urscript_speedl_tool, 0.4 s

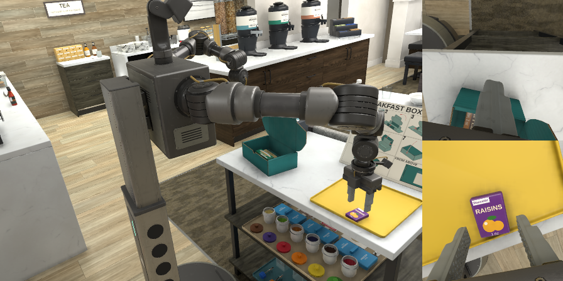R 426 657 860, 0 100 0, 42 0 -91, 56. L 96 548 1502, 0 100 0, 91 0 41, 0. Base. Camera 719, -4 41 91, 99 10 0

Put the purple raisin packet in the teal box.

speedl(in_tool([0.000, 0.001, 0.026, 0.00, 0.00, 0.00]), a=5) # right
rq_move(126) # right
speedl(in_tool([0.000, 0.000, 0.000, 0.00, 0.00, 0.00]), a=5) # left
rq_move(250) # left
set_base([0.000, 0.000, 0.000])
